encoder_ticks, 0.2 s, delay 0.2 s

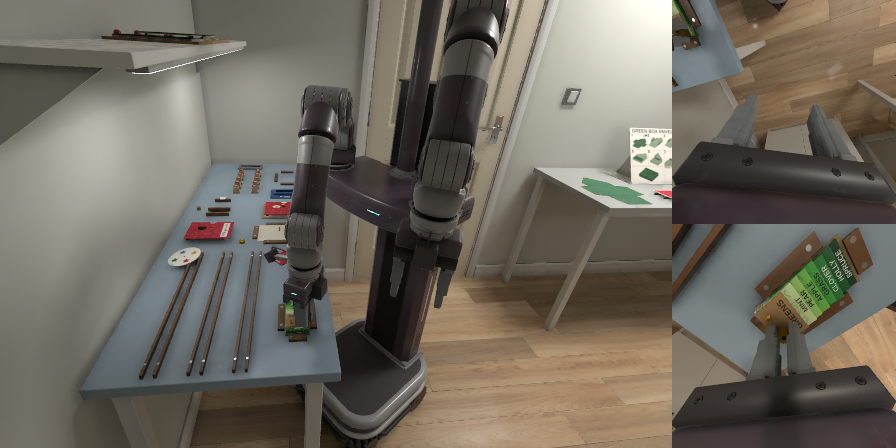R joints -42 54 16 72 0 39 -75, 422 133 42, -1 -1 -100, -90 -44 1, 14. L joints 29 3 28 107 0 42 0, 349 349 220, 1 0 -100, -49 87 -1, 62. Torso joints 720. Base. Camera 765 575 586, -61 -64 -48, -74 67 6
1575,2667,2226,2863,2051,2489,1198,14,2378,2077,2369,3264,2052,2524,2047,62,720,0,0,2048

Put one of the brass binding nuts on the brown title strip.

1576,2667,2230,2858,2050,2493,1831,8,2378,2077,2369,3263,2052,2524,2048,62,720,0,0,2048
